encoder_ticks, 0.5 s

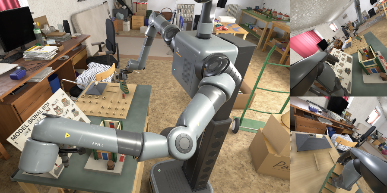R joints 47 103 -117 107 5 -37 161, 357 -599 103, 14 3 -99, 31 -95 1, 41, tips 17 18 124, 26 75 125, 6 75 124, -13 40 60. L joints 48 42 -15 67 97 -89 -64, 656 223 324, 3 -27 -96, -13 95 -27, 96, tips 17 13 122, 29 -106 123, 6 -107 125, -18 -107 121. Torso joints 779. Base. Camera 475 682 829, -20 -80 -57, -97 23 1
2586,3225,721,3262,2103,1628,3884,41,17,18,124,26,75,125,6,75,124,-13,40,60,2599,2524,1874,2812,3157,1040,1317,96,17,13,122,29,-106,123,6,-107,125,-18,-107,121,779,0,0,2048

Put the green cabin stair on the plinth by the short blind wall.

2597,3271,731,3304,2110,1630,3840,26,21,51,113,25,58,121,6,58,119,-13,41,57,2596,2526,1875,2815,3158,1040,1317,96,17,13,122,29,-106,123,6,-107,125,-18,-107,121,779,0,0,2048
